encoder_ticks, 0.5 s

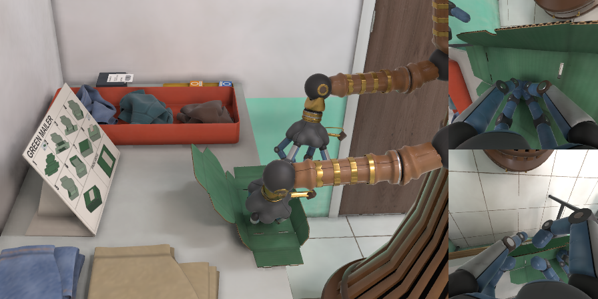R joints 2 -21 -9 109 11 -78 -41, 414 -110 35, 16 26 -95, 67 68 30, 14, tips 0 0 179, 34 0 132, 0 34 132, -34 0 132. L joints -23 3 20 81 32 -83 -44, 552 56 22, 1 -55 -84, -73 57 -38, 0, tips 0 6 178, 10 -2 180, 1 -11 181, -9 -3 179. Torso joints 589. Base. Camera 780 1220 976, -8 -84 -53, -100 8 2
2067,1810,1949,3293,2171,1162,1582,14,0,0,179,34,0,132,0,34,132,-34,0,132,1789,2083,2279,2973,2416,1102,1544,0,0,6,178,10,-2,180,1,-11,181,-9,-3,179,589,0,0,2048

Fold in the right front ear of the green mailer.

2064,1897,1960,3230,2144,1024,1580,14,0,0,179,34,0,132,0,34,132,-35,0,132,1787,2083,2278,2959,2411,1112,1542,1,0,-21,158,-32,0,145,0,34,144,33,0,144,588,0,0,2048
